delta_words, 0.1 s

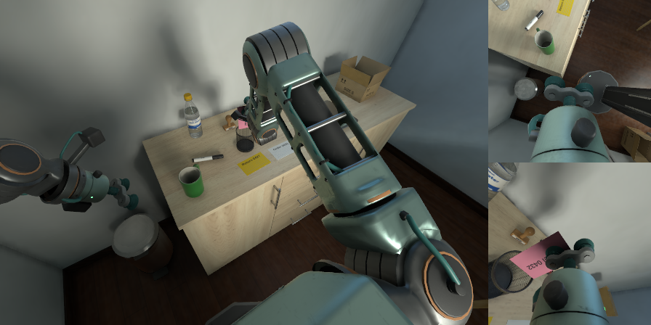R 9 481 699, -29 12 95, 21 -96 19, 0. L -242 378 237, 37 86 36, 62 6 -78, 40. Camera 693, 0 76 65, 100 0 0

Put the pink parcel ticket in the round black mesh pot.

R left 1 down 14 near 1 tipaway 1 cw 1 L right 0
